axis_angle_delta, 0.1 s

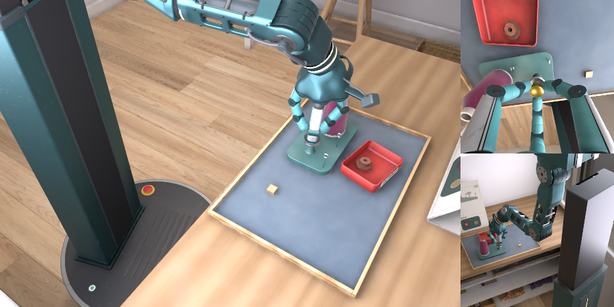R 458 6 847, 0 0 -100, -84 -54 0, 24, tips 0 -21 153, 17 10 152, -18 10 152. Base. Camera 473 -587 1368, -21 67 -72, 96 29 -1

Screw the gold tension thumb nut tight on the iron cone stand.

position: 0.1 -0.1 0.0; rotation: 0.00 0.00 1.00 24.5; gripper: 3.4; thumb: 0.0 -0.6 0.0; index: 0.4 0.3 0.0; middle: -0.4 0.3 0.0
base: 0.0 0.0 0.0
